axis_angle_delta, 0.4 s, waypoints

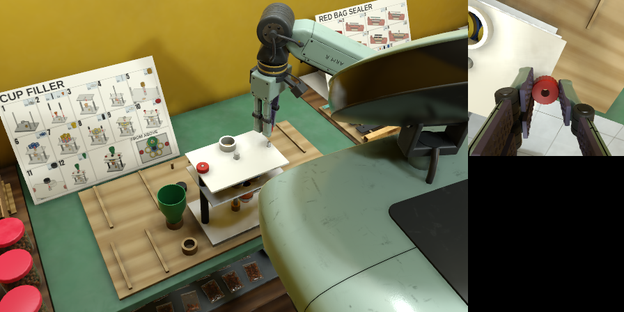R 607 -42 253, 2 -1 -100, 50 -87 1, 25. Base. Camera -91 338 864, 68 -29 -67, -38 -93 2

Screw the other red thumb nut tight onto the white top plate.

position: -2.2 0.2 -0.9; rotation: -0.01 0.97 0.25 0.8; gripper: 0.0
base: 0.0 0.0 0.0
